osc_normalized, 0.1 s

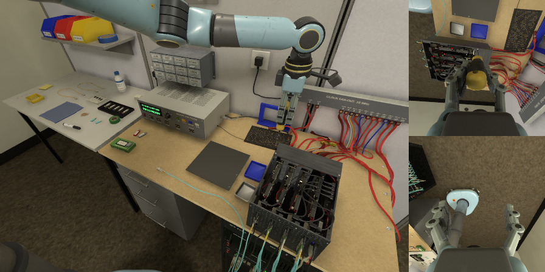R 507 -241 1056, -6 0 -100, 0 -100 0, 104. L 363 675 1056, 0 0 -100, -8 100 0, 32. Camera 423 132 1419, -42 63 -65, 86 51 -6

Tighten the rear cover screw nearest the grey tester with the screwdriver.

[0.000, 0.000, 0.000, 0.000, 0.000, 0.000, -1.00, 0.005, -0.001, -0.021, -0.001, -0.001, 0.005, 1.00]
